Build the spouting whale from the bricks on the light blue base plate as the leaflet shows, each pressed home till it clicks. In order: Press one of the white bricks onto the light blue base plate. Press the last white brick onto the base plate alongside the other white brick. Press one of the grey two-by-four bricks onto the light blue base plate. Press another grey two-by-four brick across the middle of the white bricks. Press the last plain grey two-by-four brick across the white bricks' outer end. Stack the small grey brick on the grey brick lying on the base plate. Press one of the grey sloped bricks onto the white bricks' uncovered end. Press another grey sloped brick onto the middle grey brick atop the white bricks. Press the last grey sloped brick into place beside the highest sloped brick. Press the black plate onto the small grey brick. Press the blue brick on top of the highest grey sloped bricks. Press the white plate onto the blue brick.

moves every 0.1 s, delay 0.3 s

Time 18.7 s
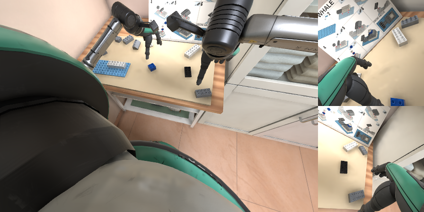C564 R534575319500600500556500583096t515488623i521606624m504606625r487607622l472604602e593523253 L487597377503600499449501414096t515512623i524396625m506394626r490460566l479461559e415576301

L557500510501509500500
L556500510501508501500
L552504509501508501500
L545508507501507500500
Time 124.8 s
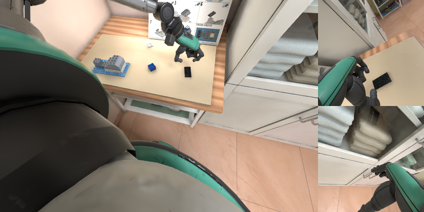C564 R640586279500600500569500573096t515488623i521606624m504606625r487607622l472604602e614528176 L526599351499600500400499502028t516483606i516424608m506457574r490460566l478461560e431512329

hold
hold
hold
L502506500
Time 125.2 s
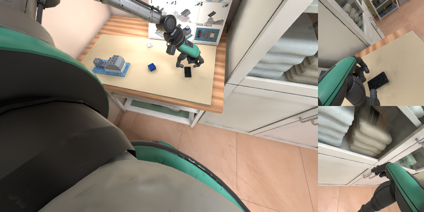C564 R640586279500600500569500573096t515488623i521606624m504606625r487607622l472604602e614528176 L527606351500600501400500504028t516483606i516424608m506457574r490460566l478461560e435513331

L503514500
L502519500
L500519500
L500512500
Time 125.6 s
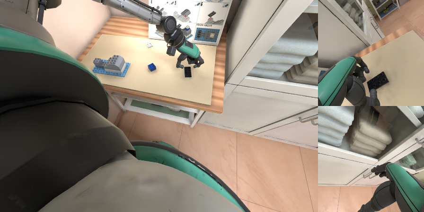C564 R640586279500600500569500573096t515488623i521606624m504606625r487607622l472604602e614528176 L528607351501600501400501504028t516483606i516424608m506457574r490460566l478461560e436514331

L500504500
L499501500
hold
Lt500497500i500503500
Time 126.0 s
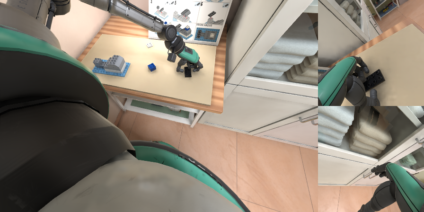C564 R640586279500600500569500573096t515488623i521606624m504606625r487607622l472604602e614528176 L528613351501600500400501504027t516483606i516424607m506457574r490460566l478461560e438518332

Lt501495500i501505500
hold
Lt501497500i501505500
Li500505501
hold
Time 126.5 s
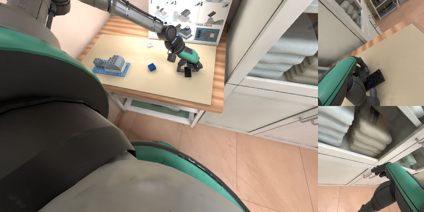C564 R640586279500600500569500573096t515488623i521606624m504606625r487607622l472604602e614528176 L528613351501600501400501504023t516479606i517427607m506457574r490460566l478461560e438518332

L500500500t500498500i500504501
Lt500496500i500505500
Li501505500
Lt500500499i500501499
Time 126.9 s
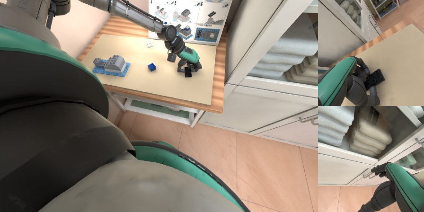C564 R640586279500600500569500573096t515488623i521606624m504606625r487607622l472604602e614528176 L528613351501600501400501504018t517477606i517431608m506457574r490460566l478461560e438518332

Lt500498499i500503499m500500498r500500498l500500498
Li500504498m500500497r500500497l501500497
Lt501496499i501504499m500500497r500500497
L499496500i501505499m500500497r500500497l501499497
L500493499m500500497r500500497
L500490500t500497499m500500497r500500497l500500498
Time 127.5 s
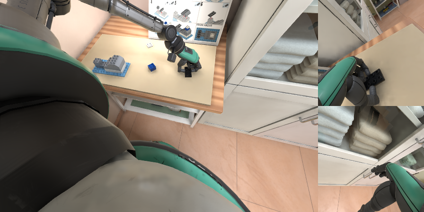C564 R640586279500600500569500573096t515488623i521606624m504606625r487607622l472604602e614528176 L528613351501600501400501504016t517475606i517433608m506457573r490460564l479461558e438518332

L500490500m500500497r500500497l500500498
L500489500
L500489500m500500497r500499498l500499498
L500493500
